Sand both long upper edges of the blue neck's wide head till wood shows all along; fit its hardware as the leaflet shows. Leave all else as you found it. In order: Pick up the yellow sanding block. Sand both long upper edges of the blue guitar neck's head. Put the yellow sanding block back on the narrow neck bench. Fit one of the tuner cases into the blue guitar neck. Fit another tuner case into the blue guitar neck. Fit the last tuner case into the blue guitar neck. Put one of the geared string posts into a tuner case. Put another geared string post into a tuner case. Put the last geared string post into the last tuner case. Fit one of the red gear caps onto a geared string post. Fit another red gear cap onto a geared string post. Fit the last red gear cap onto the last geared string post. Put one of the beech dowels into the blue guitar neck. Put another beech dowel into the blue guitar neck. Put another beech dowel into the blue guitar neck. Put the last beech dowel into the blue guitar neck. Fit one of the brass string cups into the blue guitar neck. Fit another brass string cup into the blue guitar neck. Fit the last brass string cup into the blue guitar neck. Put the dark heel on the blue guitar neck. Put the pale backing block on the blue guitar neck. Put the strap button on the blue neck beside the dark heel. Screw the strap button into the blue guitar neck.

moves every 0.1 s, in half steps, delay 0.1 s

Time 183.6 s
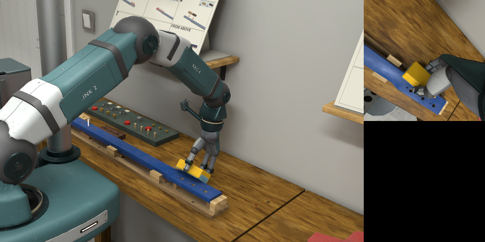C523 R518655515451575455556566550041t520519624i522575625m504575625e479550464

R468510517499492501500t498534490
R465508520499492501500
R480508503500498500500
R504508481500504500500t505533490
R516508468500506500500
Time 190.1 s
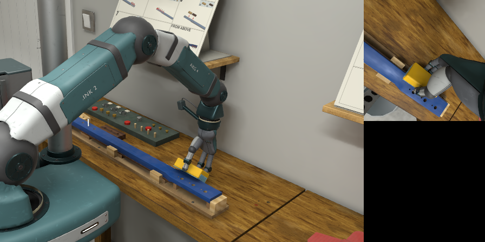C523 R515655518453575453554567551042t516519624i522575625m503577625e477551466

R519508468500506500500
R520510467499506501500
R504510481499502501500
R483510503499496501500
R468508517500492500500
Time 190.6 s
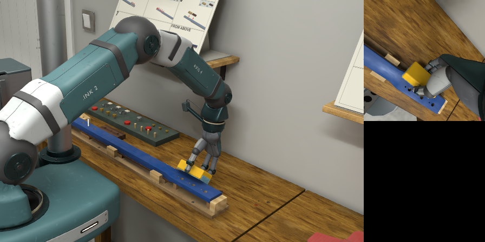C523 R517655516452574454554567551042t517519624i522575625m502576625e479550465

R465508519500492500500
R480508503500498500500
R504510481499504501500m502487496
R517510470499508501500
R519510465
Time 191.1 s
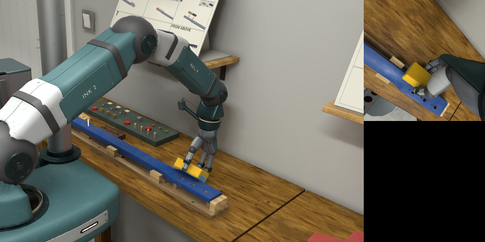C523 R517655516452575454555567550042t519519624i523575625m504576625e478550465

R504508481
R483508501499496501500
R468508517500492500500
R464508521500492500500
R480508503499498501500
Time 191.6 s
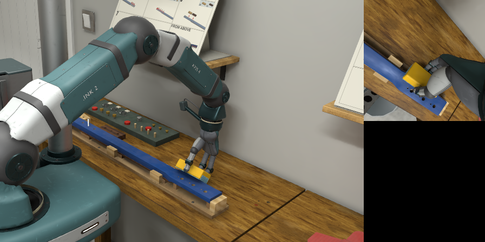C523 R514655518453575453554566552042t514519624i522575625m504577625e477550466

R504510481499504501500
R519510468499506501500t506533490
R519510465500506500500
R504510481500502500500
R482510502499496501500
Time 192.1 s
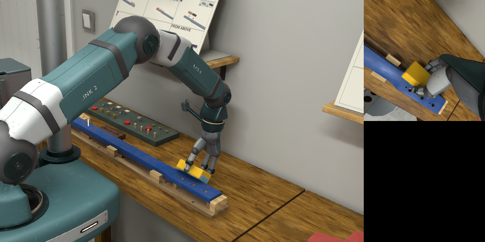C523 R517655515452575455555566550041t521519624i523575625m504575624e479550464

R468508517499492501500t498534489
R465508519499492501500
R480508503500498500500
R504508481500504500500
R517510467499506501500t506534490
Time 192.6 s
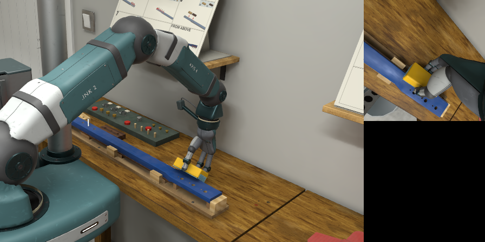C523 R515655517453575454554566551042t517519624i523576625m504577625e478550466

R520510467499506501500
R504510481499502501500
R483508503500496500500t499534489
R468508517500492500500
R465508519500492500500
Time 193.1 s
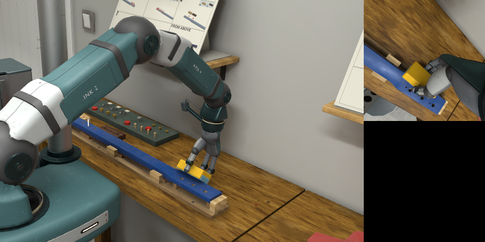C523 R516655516452575454554566551041t518519624i522576625m504576625e478550465

R482508505499498501500
R504508484499504501500
R517508470499506501500
R519508465500506500500
R504510481500502500500
